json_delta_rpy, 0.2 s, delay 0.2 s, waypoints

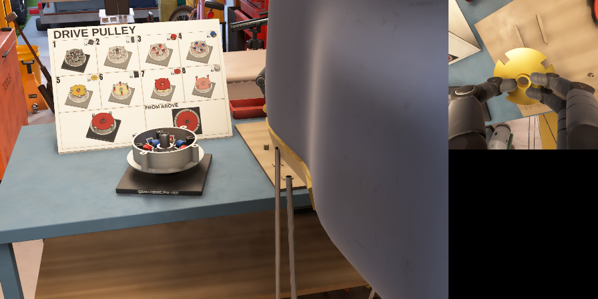R 632 -69 110, 4 8 -100, -51 -86 -9, 18, tips 0 -23 159, 15 20 160, -15 15 160. Camera -428 410 534, 87 -26 -42, -30 -95 -2

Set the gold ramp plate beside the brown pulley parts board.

{"arm": {"position": {"x": 66.1, "y": -45.9, "z": -41.3}, "rotation": {"roll": 0.1, "pitch": -0.4, "yaw": 3.0}, "grip": 0.02, "thumb": {"thumb_x": 0.0, "thumb_y": 10.3, "thumb_z": -5.6}, "index": {"index_x": 0.0, "index_y": -11.0, "index_z": -6.7}, "middle": {"middle_x": 0.0, "middle_y": -6.2, "middle_z": -3.8}}}
